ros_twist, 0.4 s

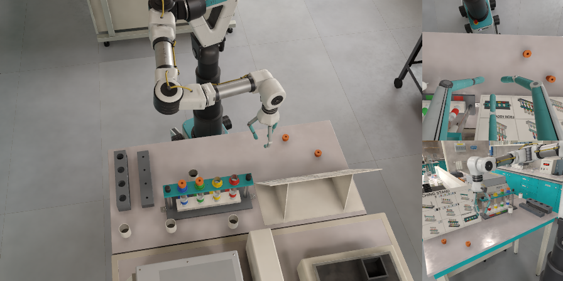R 503 8 155, 0 0 -100, 70 71 0, 46, tips 0 -29 200, 25 15 199, -25 15 199. Base. Camera 1296 -630 1624, -50 25 -83, 44 90 1

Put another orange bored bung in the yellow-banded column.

twist: {linear: {x: -0.054, y: 0.215, z: -0.063}, angular: {x: 0.00, y: 0.00, z: 0.00}}
gripper: {position: 0.046}
thumb: {thumb_x: 0.000, thumb_y: 0.000, thumb_z: 0.000}
index: {index_x: 0.000, index_y: 0.000, index_z: 0.000}
middle: {middle_x: 0.000, middle_y: 0.000, middle_z: 0.000}
cmd_vel: {linear: {x: 0.000, y: 0.000}, angular: {z: 0.000}}
